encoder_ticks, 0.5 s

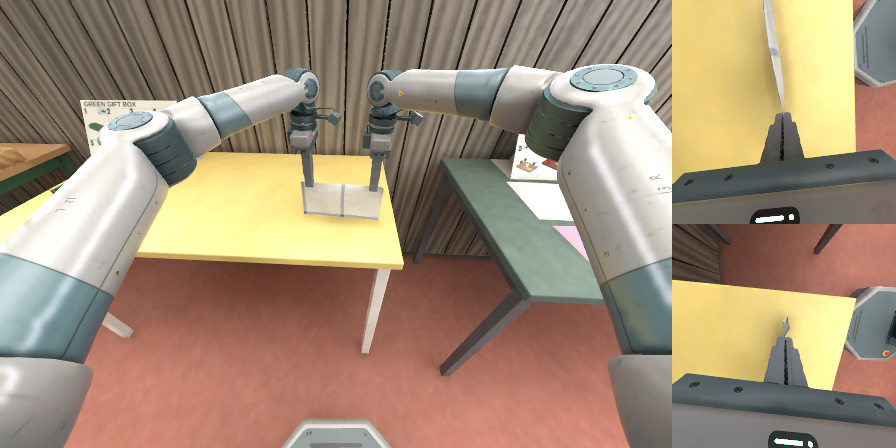R joints 109 18 -108 68 -69 86 -37, 726 -116 139, 0 0 -100, -99 11 0, 2. L joints 99 12 -88 58 95 -97 -51, 751 81 140, 0 0 -100, -99 12 0, 2. Torso joints 555. Base. Head 0 41. Camera 141 0 507, 75 0 -66, 0 -100 0
3287,2251,816,2825,1266,3021,1631,2,3172,2189,1043,2709,3133,942,1473,2,555,0,0,2048,2047,2519

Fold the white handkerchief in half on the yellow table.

3299,2271,791,2906,1232,2958,1688,0,3162,2226,1039,2806,3100,988,1522,3,555,0,0,2048,2045,2519
